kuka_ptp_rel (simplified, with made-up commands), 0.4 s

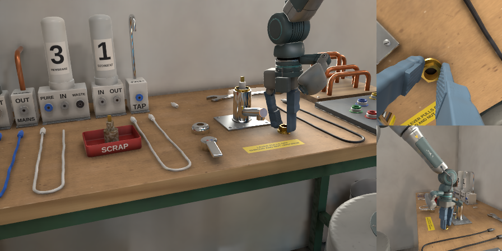R joints -11 14 124 -3 46 -118, 426 67 18, -6 -5 -100, -75 -66 8, 23. Torso joints 69. Camera -399 479 360, 92 -16 -35, -19 -98 -3

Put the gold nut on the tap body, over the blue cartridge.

PTP_REL {A1 -0.03, A2 -2.47, A3 -1.16, A4 0.16, A5 3.59, A6 -0.20}
GRIP(1.1)
